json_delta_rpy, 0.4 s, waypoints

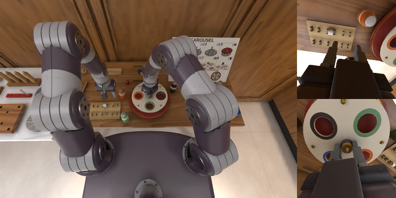R 427 -8 114, 0 0 -100, -78 62 0, 32. L 405 223 144, -1 0 -100, -1 -100 0, 45. Base. Head 0 62. Camera 7 1 844, 47 0 -88, 0 -100 0

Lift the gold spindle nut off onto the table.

{"right": {"position": {"x": -0.5, "y": 0.1, "z": 0.3}, "rotation": {"roll": 0.0, "pitch": -0.1, "yaw": 32.2}, "grip": 0.20}, "left": {"position": {"x": 0.0, "y": 0.1, "z": 0.0}}, "base": {"forward": -0.1, "left": -0.1, "turn_left": 0.0}}
